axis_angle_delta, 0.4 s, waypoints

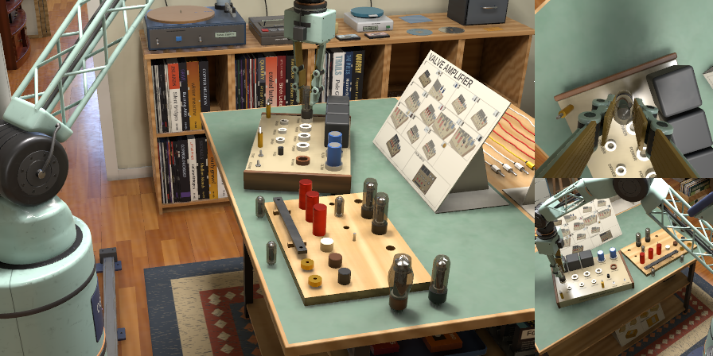R 750 528 133, 0 0 -100, 69 -72 0, 29. Camera 233 -1270 809, 19 87 -45, 98 -22 0

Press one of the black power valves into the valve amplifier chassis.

position: 0.0 0.0 0.3; rotation: -0.82 0.58 0.01 0.3; gripper: 4.0
